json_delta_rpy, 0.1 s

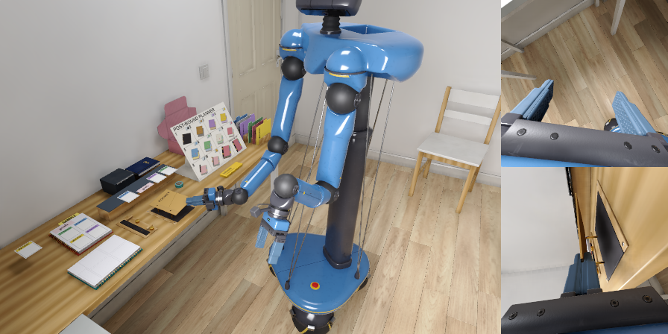R 641 -21 51, 96 -27 -9, -11 -7 -99, 2. L 444 457 142, 39 25 -89, 10 -97 -23, 94. Base. Camera 681 1200 919, -22 -83 -51, -96 28 -4

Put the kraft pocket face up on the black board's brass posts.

{"right": {"position": {"x": -0.2, "y": 0.4, "z": -4.4}, "grip": 0.00}}
